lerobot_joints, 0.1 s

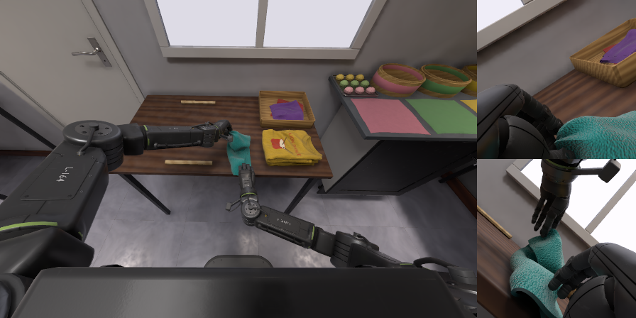R joints 17 22 -70 97 -60 -61 94, 485 -14 781, 69 6 -72, 72 6 70, 36, tips 12 15 105, 18 64 106, 4 63 106, -11 64 102, -23 65 92. L joints 79 25 -111 77 13 -30 106, 661 43 851, 28 -29 -92, -94 12 -32, 7, tips 14 -29 104, 18 -50 107, 3 -48 105, -11 -41 103, -23 -42 92. Torso joints 723. Base. Head 0 54. Camera 127 0 1384, 59 0 -81, 0 -100 0
{"right_j1.pos": 17.2, "right_j2.pos": 21.7, "right_j3.pos": -69.6, "right_j4.pos": 96.6, "right_j5.pos": -60.1, "right_j6.pos": -60.8, "right_j7.pos": 93.6, "right_grip.pos": 44, "right_thumb_x.pos": 12.4, "right_thumb_y.pos": 15.1, "right_thumb_z.pos": 104.7, "right_index_x.pos": 17.7, "right_index_y.pos": 63.5, "right_index_z.pos": 105.6, "right_middle_x.pos": 3.7, "right_middle_y.pos": 63.3, "right_middle_z.pos": 105.6, "right_ring_x.pos": -10.7, "right_ring_y.pos": 64.3, "right_ring_z.pos": 101.7, "right_little_x.pos": -23.1, "right_little_y.pos": 65.4, "right_little_z.pos": 92.2, "left_j1.pos": 78.7, "left_j2.pos": 24.7, "left_j3.pos": -111.3, "left_j4.pos": 77.4, "left_j5.pos": 12.7, "left_j6.pos": -30.5, "left_j7.pos": 106.3, "left_grip.pos": 9, "left_thumb_x.pos": 13.5, "left_thumb_y.pos": -29.2, "left_thumb_z.pos": 104.2, "left_index_x.pos": 18.1, "left_index_y.pos": -50.5, "left_index_z.pos": 106.6, "left_middle_x.pos": 3.5, "left_middle_y.pos": -47.6, "left_middle_z.pos": 105.1, "left_ring_x.pos": -10.6, "left_ring_y.pos": -40.7, "left_ring_z.pos": 102.6, "left_little_x.pos": -22.8, "left_little_y.pos": -42.5, "left_little_z.pos": 91.9, "t1.pos": 723.1, "forward.pos": 0.0, "left.pos": 0.0, "turn_left.pos": 0.0, "pan.pos": 0.1, "tilt.pos": 53.9}

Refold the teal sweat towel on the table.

{"right_j1.pos": 17.6, "right_j2.pos": 21.6, "right_j3.pos": -69.2, "right_j4.pos": 97.5, "right_j5.pos": -59.2, "right_j6.pos": -60.9, "right_j7.pos": 92.4, "right_grip.pos": 44, "right_thumb_x.pos": 12.3, "right_thumb_y.pos": 15.4, "right_thumb_z.pos": 104.7, "right_index_x.pos": 17.8, "right_index_y.pos": 63.5, "right_index_z.pos": 105.6, "right_middle_x.pos": 3.7, "right_middle_y.pos": 63.8, "right_middle_z.pos": 105.8, "right_ring_x.pos": -10.6, "right_ring_y.pos": 64.3, "right_ring_z.pos": 101.7, "right_little_x.pos": -23.3, "right_little_y.pos": 65.0, "right_little_z.pos": 92.1, "left_j1.pos": 78.7, "left_j2.pos": 24.7, "left_j3.pos": -111.3, "left_j4.pos": 77.4, "left_j5.pos": 12.6, "left_j6.pos": -30.5, "left_j7.pos": 106.4, "left_grip.pos": 0, "left_thumb_x.pos": 15.0, "left_thumb_y.pos": -50.5, "left_thumb_z.pos": 95.5, "left_index_x.pos": 17.1, "left_index_y.pos": -34.3, "left_index_z.pos": 100.1, "left_middle_x.pos": 3.9, "left_middle_y.pos": -42.1, "left_middle_z.pos": 102.5, "left_ring_x.pos": -10.6, "left_ring_y.pos": -40.7, "left_ring_z.pos": 102.6, "left_little_x.pos": -22.8, "left_little_y.pos": -42.4, "left_little_z.pos": 91.9, "t1.pos": 723.1, "forward.pos": 0.0, "left.pos": 0.0, "turn_left.pos": 0.0, "pan.pos": 0.3, "tilt.pos": 53.9}
